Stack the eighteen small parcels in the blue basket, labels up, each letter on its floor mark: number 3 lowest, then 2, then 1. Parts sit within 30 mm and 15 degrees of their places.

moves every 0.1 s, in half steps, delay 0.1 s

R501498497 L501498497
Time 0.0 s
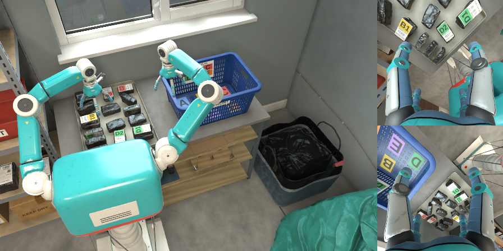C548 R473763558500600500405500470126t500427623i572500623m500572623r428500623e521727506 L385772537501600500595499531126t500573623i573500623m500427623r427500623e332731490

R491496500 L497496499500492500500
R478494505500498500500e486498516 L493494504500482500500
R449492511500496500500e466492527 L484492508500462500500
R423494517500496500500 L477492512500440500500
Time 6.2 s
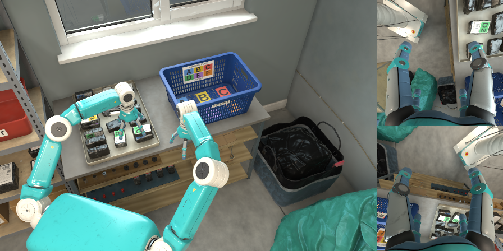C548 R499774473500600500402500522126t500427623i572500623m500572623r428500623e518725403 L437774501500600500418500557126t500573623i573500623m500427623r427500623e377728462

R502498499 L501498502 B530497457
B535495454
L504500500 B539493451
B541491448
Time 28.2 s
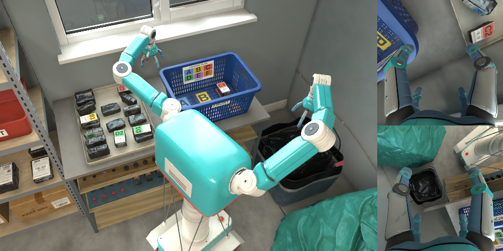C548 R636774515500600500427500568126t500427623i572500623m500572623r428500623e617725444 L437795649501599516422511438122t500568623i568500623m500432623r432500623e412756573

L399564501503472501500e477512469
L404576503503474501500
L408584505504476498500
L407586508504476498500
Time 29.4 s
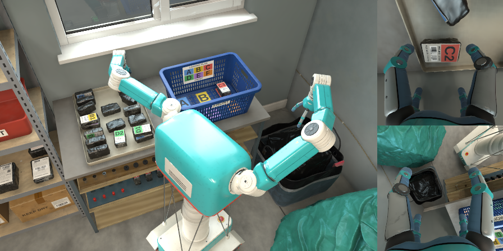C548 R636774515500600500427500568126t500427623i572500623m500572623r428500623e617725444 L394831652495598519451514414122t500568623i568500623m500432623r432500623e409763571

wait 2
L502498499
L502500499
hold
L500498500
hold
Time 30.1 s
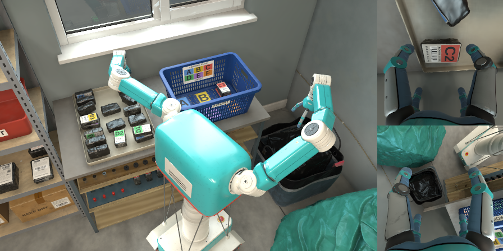C548 R636774515500600500427500568126t500427623i572500623m500572623r428500623e617725444 L395831652495598519451514414122t500568623i568500623m500432623r432500623e409763571

L500500500
L499512498
L496528497500498500500
L496548497
L498564496e504518512
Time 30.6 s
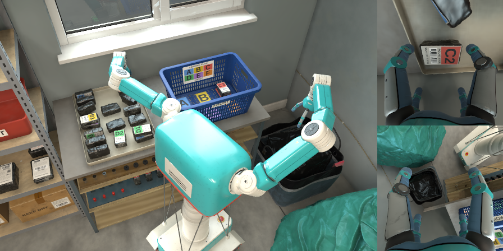C548 R636774515500600500427500568126t500427623i572500623m500572623r428500623e617725444 L394836652494598519452514413122t500568623i568500623m500432623r432500623e409764573

L498564496e504520512
L499554498502498499500e505518513
L499536498
L499520498
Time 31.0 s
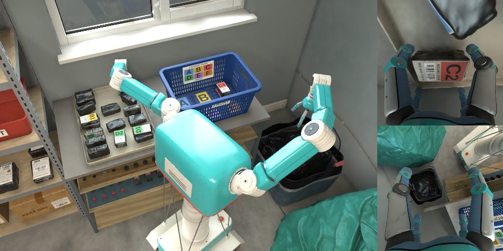C548 R636774515500600500427500568126t500427623i572500623m500572623r428500623e617725444 L394849651494598520453515413122t500568623i568500623m500432623r432500623e410768575

L500508500
hold
hold
hold
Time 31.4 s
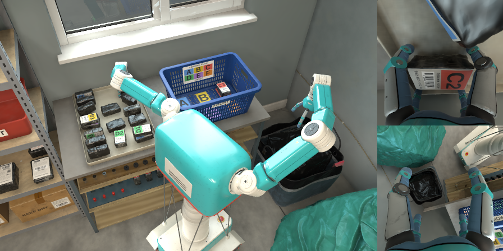C548 R636774515500600500427500568126t500427623i572500623m500572623r428500623e617725444 L394851651494598520453515413122t500568623i568500623m500432623r432500623e411769576

L499498498t500489500i491500500m500509500r509500500
L499500498t500486500i487500500m500513500r512500500
Li488500500m500512500r512500500
Lt500493500i489500500m500511500r511500500
Lt500504501i496500501m500504501r504500501
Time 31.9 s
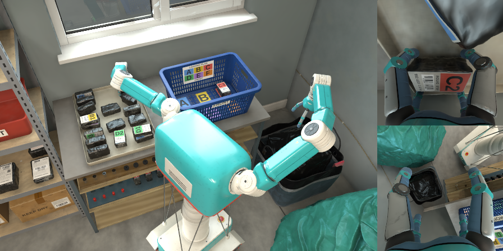C548 R636774515500600500427500568126t500427623i572500623m500572623r428500623e617725444 L394851651494598520453515413100t500557623i558500623m500443623r442500623e411769576

L500496500t500498502i488500501m500512501r512500501
L498484501t500491502i479500501m500520501r520500501
L499468498t500487501i477500500m500522500r521500500
L505446497500502500500
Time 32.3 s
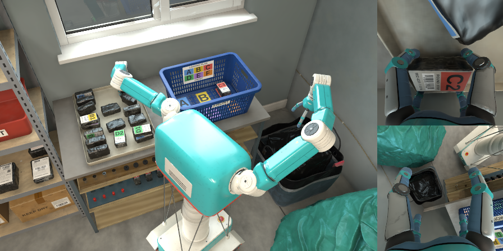C548 R636774515500600500427500568126t500427623i572500623m500572623r428500623e617725444 L394848651494598520453515413098t500557624i556500623m500446623r446500624e410767575

L514422497498504501500i478501499
L531406495498508501500i478501499r518501499e487478471
L550398492498514501500i478501499r518501499e488478468
L566396493498518501500i478501499m501520499r518501499e494476476
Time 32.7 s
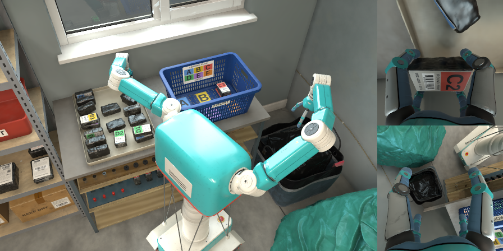C548 R636774515500600500427500568126t500427623i572500623m500572623r428500623e617725444 L401830650495598519447514416098t500557624i556500623m500446623r446500624e408762569

L578398493498520501500i478502499m501520499r518502499e499480489
L583398495498522501500i478502499m501520499r518502499e503484496
L581400496498522501500i478502499m501520499r518502499e508486507
L584402497497522499500i478502500m501520500r518502500
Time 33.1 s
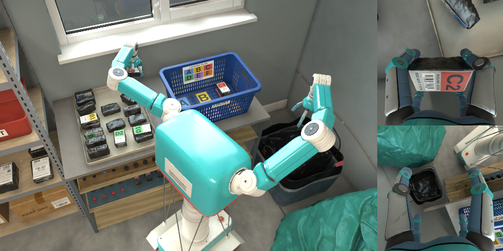C548 R636774515500600500427500568126t500427623i572500623m500572623r428500623e617725444 L419808649497598518434512425098t500557624i556500623m500446623r446500624e408758568

L588408499497524499500i478502500m501520500r518502500
L596424502497526499500i478503499m501520499r518503499
L606442501497528499500i478503499m502520499r518503499
L615464501498532501500i478503499m502520499r518503499
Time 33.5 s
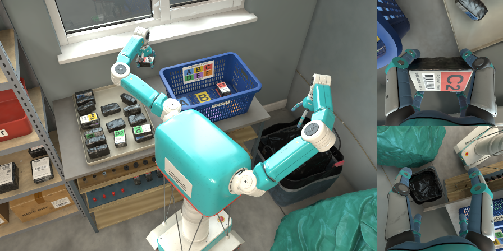C548 R636774515500600500427500568126t500427623i572500623m500572623r428500623e617725444 L440792649501599516421511439098t500557624i556500624m500446623r446500624e414756575

L622482500498534501500i478503499m502520499r518503499
L626492500497534499500i478504499m502520499r518504499
L626496500497534499500i478504499m502520499r518504499
L627496501499534498500i477504499m502520499r518504499
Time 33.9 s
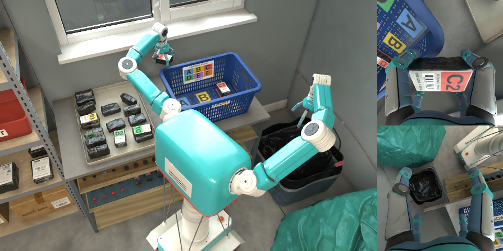C548 R636774515500600500427500568126t500427623i572500623m500572623r428500623e617725444 L468789649504599514408509461098t500557624i556500624m500446623r446500624e423755586

L628496499499534498500i477504499m502520499r518504499
L626498500499536498500i477504499m502520499r518504500
L626498500501536497500i477504499m502519499r518504500e575500549
L626498500501534497500i477504499m503519499r518504500
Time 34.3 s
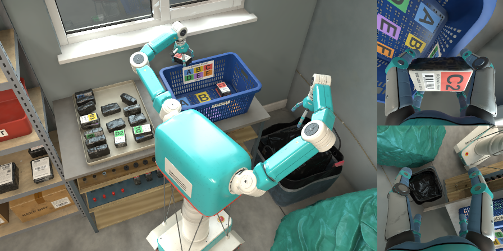C548 R636774515500600500427500568126t500427623i572500623m500572623r428500623e617725444 L496790649508599511401510487098t500557624i556500624m500446623r446500624e438756598

L626494500501534497500i477504499m503519500r518504500
L626498500501534497500i477505499m503519500r518505500
L626500500501534497500i477505499m503519500r518505500
L626506500503534496500i477505499m503519500r518505500
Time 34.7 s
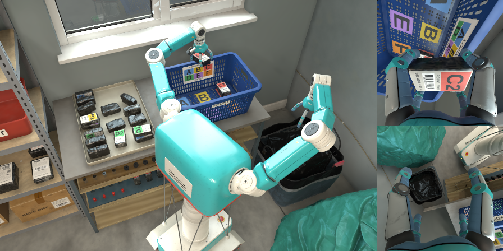C548 R636774515500600500427500568126t500427623i572500623m500572623r428500623e617725444 L524790650512599509401511513098t500557624i556500624m500445623r446500624e460757606

L622516500503534496500t500488500i477505499m503519500r517505500
L604540500503528496500i477505499m503519500r517505500
L583564499503522496500i477505499m503519500r517505500
L556590500501516497500i476505499m503519500r517505500
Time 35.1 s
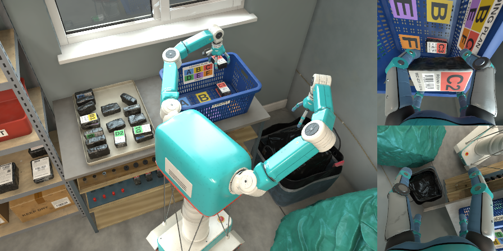C548 R636774515500600500427500568126t500427623i572500623m500572623r428500623e617725444 L548799650516598507407513534098t500557624i556500624m500445624r446500624e478761609

L536606499502512499500i476505499m503518500r517505500
L522608500502508499500i476505499m503518500r517505500e511542508
L515600499i476505499m503518500r517505500e507538505
L509572500499502498500i476505499m503518500r517506500e506530503
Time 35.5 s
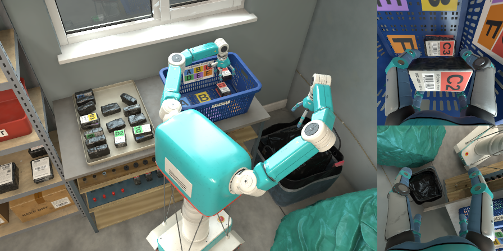C548 R636774515500600500427500568126t500427623i572500623m500572623r428500623e617725444 L554823650517598507409513540098t500557624i556500624m500445624r446500624e482771610

L504546498i476506499m503518500r517506500
L502518499i476506499m503518500r517506500
L499502498502500499500i476506499m503518500r517506500
Lt501487501i476506499m503518500r517506500
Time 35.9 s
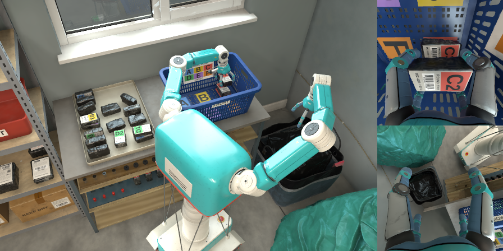C548 R636774515500600500427500568126t500427623i572500623m500572623r428500623e617725444 L555830650518598506410514541098t500557624i556500624m500445624r446500624e483774610

Li476506499m504517500r517506500
Li476506499m504517500r517506500
Lt501487500i475506499m504517500r517506500
Lt501487500i475506499m504517500r517506500
L497494499t501487500i475506499m504517500r517506500
Lt501487500i475506499m504517500r517506500
Lt501487500i475506499m504517500r517506500
Lt501487500i475506499m504517500r517507500
Lt501487500i475507499m504517500r517507500
L496504497t501487500i475507499m504517500r516507500
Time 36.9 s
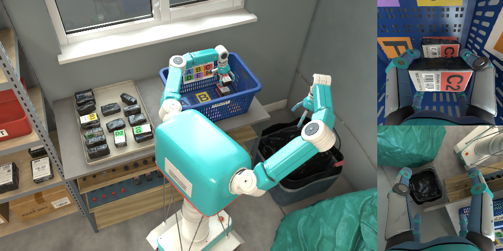C548 R636774515500600500427500568126t500427623i572500623m500572623r428500623e617725444 L555829650518598507410514541098t500557624i556500624m500445623r446500624e482773611

L495520498499500503500t501487500i475507499m504516500r516507500
L493536499t501487500i475507498m504516500r516507500
L495546498t501487500i475507498m504516500r516507500
L495542498t501487500i475507498m504516500r516507500
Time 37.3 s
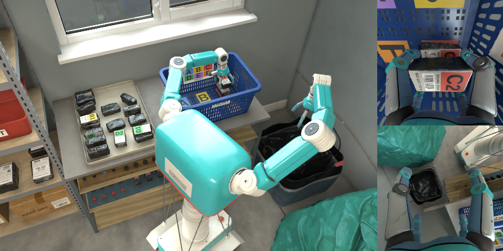C548 R636774515500600500427500568126t500427623i572500623m500572623r428500623e617725444 L554837650517598506410513541098t500556624i556500624m500445623r446500624e482777611

L496524497t501487500i477507499m504516500r516507500
L499508498t501487500i477507499m504516500r516507500
Lt501487500i477507499m504516500r516507500
Lt501487500i477507499m504516500r516507500
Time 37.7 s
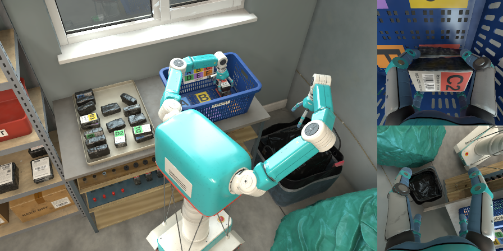C548 R636774515500600500427500568126t500427623i572500623m500572623r428500623e617725444 L554840650517598506410513541098t500556624i556500623m500445623r446500624e482778611

Lt501486500i477507499m504516500r516507500
Lt501486500i477507499m504516500r516508500
Lt500493501i488503501m502508501r508503501
Lt500501500i500500501m500500501r500500501
Lt500502500i501500500m500499500r498500500
Lt500502500i502500500m500498500r497500500
L497492499t500503500i503500500m500497500r496500500
L499480498t500508500i508500500m500492500r492500500
L498458492500500500500t500509499i512500499m500488499r489500499
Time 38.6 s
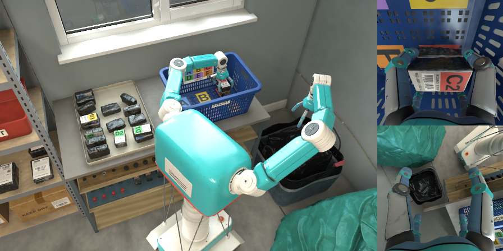C548 R636774515500600500427500568126t500427623i572500623m500572623r428500623e617725444 L554839650516598506410512541108t500562624i561500624m500440624r440500624e482778611

L495436482t500506499i507500499m500491499r492500499
L492420463499500503500m500496499
L491410439498500505500
L488408421498500505500
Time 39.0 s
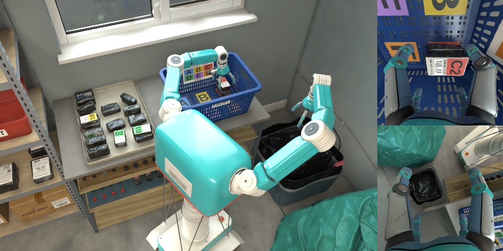C548 R636774515500600500427500568126t500427623i572500623m500572623r428500623e617725444 L553823642514599506409511541122t500568623i568500623m500432623r433500623e478770610

L484412409498500505500
L482416401497500506500
L483418398497500508500
L484424396497500508500
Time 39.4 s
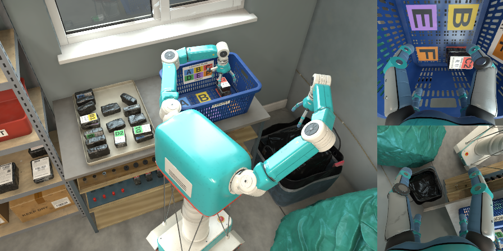C548 R636774515500600500427500568126t500427623i572500623m500572623r428500623e617725444 L549805621510599504409507541122t500568623i568500623m500433623r432500623e473761609

L482428392497500506500
L483430389495500507500e502460487
L482434388496500509500e510456486
L486448399497502508500e507436474
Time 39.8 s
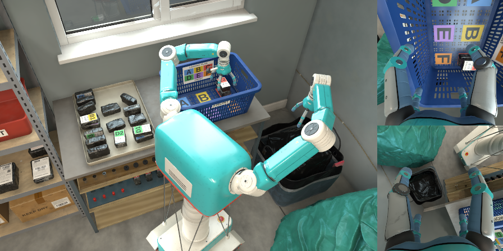C548 R636774515500600500427500568126t500427623i572500623m500572623r428500623e617725444 L546790597504600502409503540122t500568623i568500623m500433623r432500623e473752606

L489464422498502505500e496416462
L491472439497500504500e491412453
L489476445497500504500e493420452
L490480451497500504500e494438458
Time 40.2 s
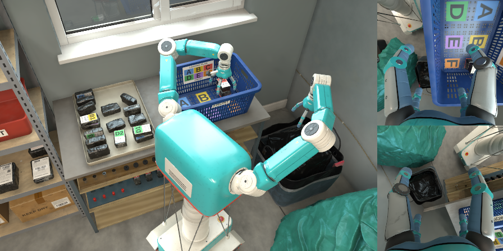C548 R636774515500600500427500568126t500427623i572500623m500572623r428500623e617725444 L543784582501600501409500541122t500568623i568500623m500433623r432500623e472734596

L493484461e496454466
L495492478e499474480
hold
hold
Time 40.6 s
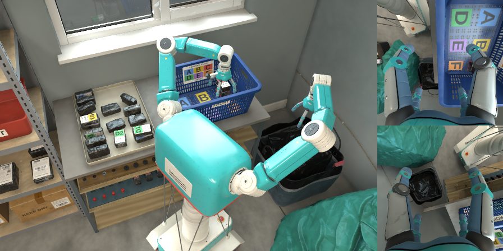C548 R636774515500600500427500568126t500427623i572500623m500572623r428500623e617725444 L542782577500600500409500541122t500568623i568500623m500433623r432500623e472727592

hold
L499496498
hold
B498500502
B491500509
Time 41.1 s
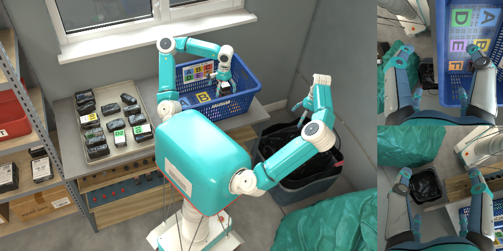C548 R636774515500600500427500568126t500427623i572500623m500572623r428500623e616725444 L542782577500600500409500541122t500568623i568500623m500433623r432500623e471727591

B480500520
B469500532
R491492496 L491494496 B460500543
R496496500 L495496498500498500500 B451500553
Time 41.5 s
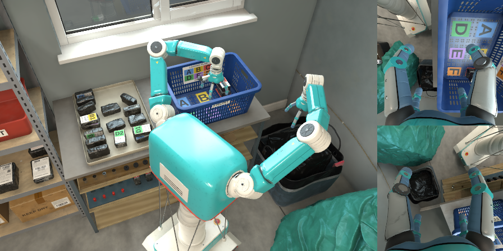C548 R623774514500600500422500563126t500427623i572500623m500572623r428500623e609725443 L525782569500600500406500534122t500568623i568500623m500433623r432500623e454727579

B444500563
B439501571
R496496497 B435501578
L499498498 B434501587
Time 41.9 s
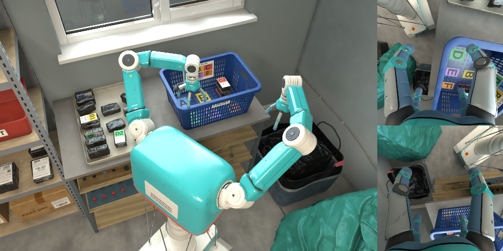C548 R598774511500600500414500551126t500427623i572500623m500572623r428500623e594725439 L493782552500600500402500520122t500568623i568500623m500433623r432500623e421728551

B435501591
R501498502 B438501590
L500498500 B443502586
B450503580
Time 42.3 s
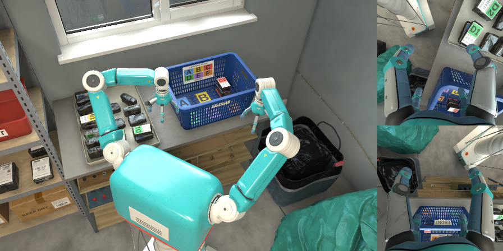C548 R570774507500600500406500535126t500427623i572500623m500572623r428500623e580725435 L460782528500600500400500502122t500568623i568500623m500433623r432500623e389728515

B457504573
B466505564
L503498501 B477506553
R503500501 B488507542
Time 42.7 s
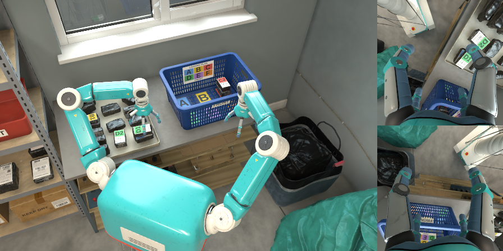C548 R554774504500600501403500525126t500427623i572500623m500572623r428500623e571725434 L442782513500600500400500491122t500568623i568500623m500433623r432500623e373728493

L503500505
R503500501
R505498497 L506498499
hold
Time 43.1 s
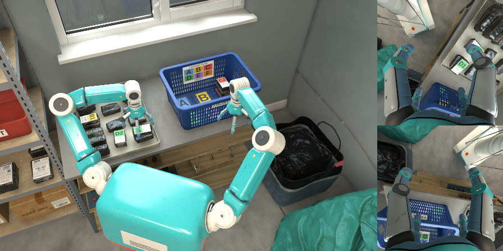C548 R550774508500600500402500520126t500427623i572500623m500572623r428500623e570725438 L438783512500600499401500486122t500568623i568500623m500433623r432500623e369728487

hold
hold
L500498500
hold
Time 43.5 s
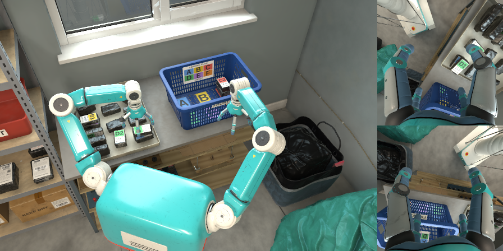C548 R550774508500600500402500520126t500427623i572500623m500572623r428500623e570725438 L438783512500600500401500486122t500568623i568500623m500433623r432500623e370727487

L498496496
L499498498 B500500500
B503500504
B508500513
